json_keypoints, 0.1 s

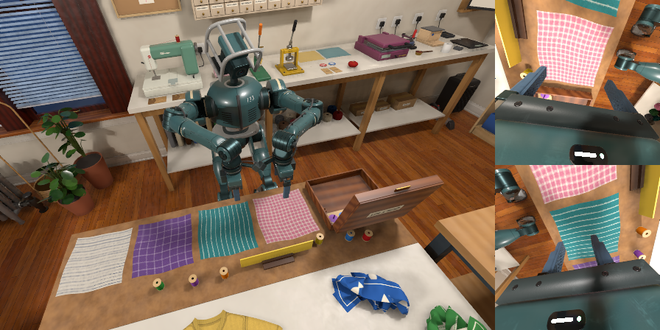R 572 -90 185, 0 0 -100, 100 0 0, 49. L 571 88 185, 0 0 -100, -100 0 0, 110. Base. Camera 1141 -109 864, -72 9 -69, 18 98 -6
{"right": {"points": [571.6, -90.2, 304.8, 537.2, -89.7, 184.7, 606.6, -90.0, 184.9]}, "left": {"points": [570.9, 87.9, 304.7, 505.5, 88.7, 184.9, 635.5, 88.2, 184.5]}, "base": [0.0, 0.0, 0.000]}

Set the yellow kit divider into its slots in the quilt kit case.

{"right": {"points": [571.7, -90.1, 304.8, 537.1, -89.7, 184.7, 606.5, -89.9, 184.8]}, "left": {"points": [571.0, 88.0, 304.5, 505.5, 88.7, 184.7, 635.5, 88.2, 184.2]}, "base": [41.7, -2.7, 0.011]}
